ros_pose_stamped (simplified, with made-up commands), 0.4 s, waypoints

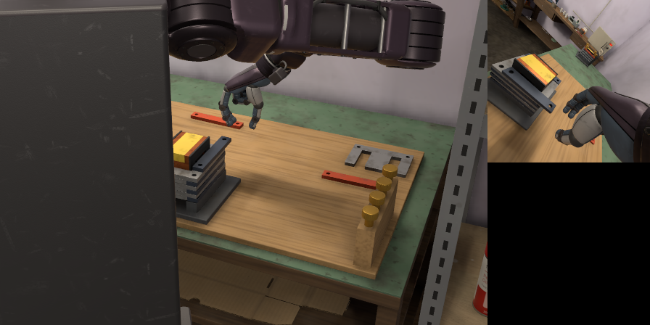R 424 -273 124, 0 0 -100, 52 85 0, 28, tips 12 19 105, 20 60 105, 5 60 106, -9 34 55, -18 33 50. Base. Camera -683 -96 700, 85 -14 -51, -16 -99 1
pose: {position: {x: 0.4237, y: -0.2730, z: 0.1239}, orientation: {x: -0.273, y: -0.962, z: 0.001, w: 0.001}}
gripper: {position: 0.0284}
thumb: {thumb_x: 0.0125, thumb_y: 0.0187, thumb_z: 0.1046}
index: {index_x: 0.0196, index_y: 0.0599, index_z: 0.1049}
middle: {middle_x: 0.0048, middle_y: 0.0595, middle_z: 0.1057}
ring: {ring_x: -0.0086, ring_y: 0.0336, ring_z: 0.0555}
little: {little_x: -0.0183, little_y: 0.0327, little_z: 0.0503}
base: {forward: 0.0000, left: 0.0000, turn_left: 0.000}

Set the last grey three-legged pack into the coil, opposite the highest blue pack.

pose: {position: {x: 0.4257, y: -0.3111, z: 0.1134}, orientation: {x: -0.473, y: -0.877, z: 0.074, w: 0.043}}
gripper: {position: 0.0443}
thumb: {thumb_x: 0.0125, thumb_y: 0.0097, thumb_z: 0.1046}
index: {index_x: 0.0196, index_y: 0.0689, index_z: 0.1059}
middle: {middle_x: 0.0048, middle_y: 0.0685, middle_z: 0.1057}
ring: {ring_x: -0.0086, ring_y: 0.0335, ring_z: 0.0554}
little: {little_x: -0.0179, little_y: 0.0332, little_z: 0.0499}
base: {forward: 0.0000, left: -0.0001, turn_left: 0.000}
